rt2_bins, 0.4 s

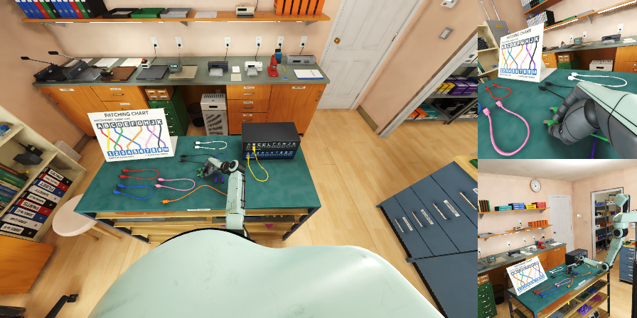R 646 -121 877, 16 69 -70, 97 -23 0, 0, tips 21 44 149, 21 69 150, 8 53 79, -14 49 71. Base. Head -31 52. Camera 94 -39 1676, 53 -32 -79, -51 -86 0

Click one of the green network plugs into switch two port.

0 128 119 179 134 131 126 254 129 124 129 127 131 129 128 129 126 128 129 125 128 128 128 128 128
